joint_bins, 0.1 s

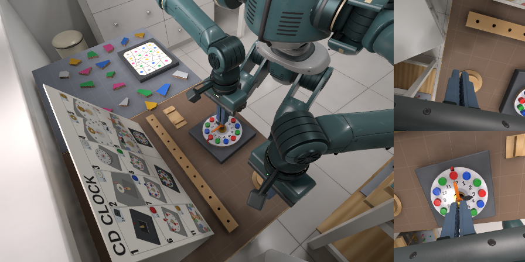R joints 108 1 -106 87 -71 76 86, 411 73 845, 1 0 -100, -9 -100 0, 4. L joints 95 51 -90 89 -88 93 -152, 508 289 859, 1 1 -100, -17 -99 -1, 3. Torso joints 255. Base. Camera 719 321 1332, -38 -45 -81, -71 70 -6

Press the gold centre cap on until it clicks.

133 134 129 137 130 128 131 101 128 128 128 129 128 128 129 100 128 128 128 128
